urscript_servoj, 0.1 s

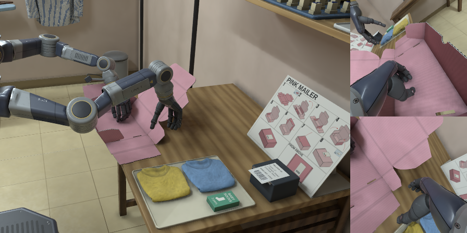R joints 18 84 -54 36 61 -88 -13, 663 -218 892, -32 -13 -94, 85 39 -34, 87, tips 15 -4 125, 21 98 125, 4 98 125, -12 99 122, -27 98 106. L joints 30 81 -94 69 109 -54 -45, 558 56 797, 0 0 -100, -25 97 0, 22, tips 15 -28 124, 21 -65 125, 4 -66 125, -13 -66 121, -28 -68 109. Torso joints 464. Base. Camera 223 -1327 1596, 36 80 -49, 92 -38 5
servoj([0.3201, 1.4601, -0.9396, 0.6241, 1.0561, -1.5402, -0.2274]) # right
rq_move(24) # right
set_thumb([0.015, -0.004, 0.125]) # right
set_index([0.021, 0.098, 0.125]) # right
set_middle([0.004, 0.098, 0.125]) # right
set_ring([-0.012, 0.099, 0.122]) # right
set_little([-0.027, 0.098, 0.106]) # right
servoj([0.5262, 1.4186, -1.6473, 1.2091, 1.9032, -0.9465, -0.7920]) # left
rq_move(195) # left
set_thumb([0.015, -0.028, 0.124]) # left
set_index([0.021, -0.065, 0.125]) # left
set_middle([0.004, -0.066, 0.125]) # left
set_ring([-0.013, -0.066, 0.121]) # left
set_little([-0.028, -0.068, 0.109]) # left
set_torso([0.464])
set_base([0.000, 0.000, 0.0000])

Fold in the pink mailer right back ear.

servoj([0.2650, 1.4291, -0.9941, 0.5132, 1.0687, -1.4315, -0.2635]) # right
set_thumb([0.016, -0.003, 0.125]) # right
set_little([-0.027, 0.099, 0.106]) # right
servoj([0.5291, 1.4070, -1.6525, 1.2067, 1.8995, -0.9415, -0.8004]) # left
rq_move(183) # left
set_thumb([0.014, -0.025, 0.125]) # left
set_index([0.021, -0.068, 0.126]) # left
set_base([0.000, 0.000, -0.0001])
